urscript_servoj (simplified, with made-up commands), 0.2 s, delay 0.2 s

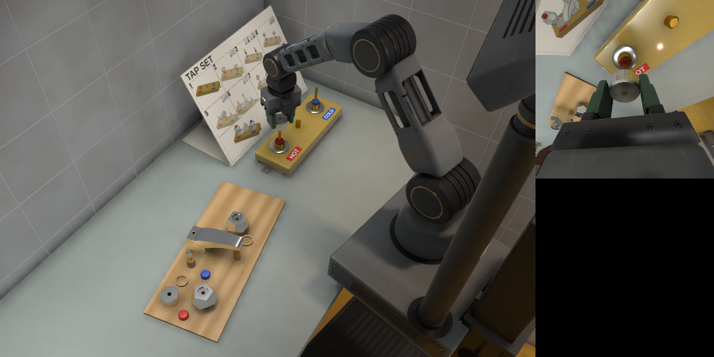R joints 5 36 94 0 49 -164, 552 -38 991, 0 0 -100, -35 -94 -1, 43. Torso joints 573. Base. Camera -149 724 1938, 46 -47 -76, -71 -70 0
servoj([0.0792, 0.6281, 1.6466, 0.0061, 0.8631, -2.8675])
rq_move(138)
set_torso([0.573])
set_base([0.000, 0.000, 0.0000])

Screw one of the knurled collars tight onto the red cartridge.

servoj([0.0754, 0.6947, 1.6511, -0.0027, 0.7956, -2.8578])
rq_move(165)
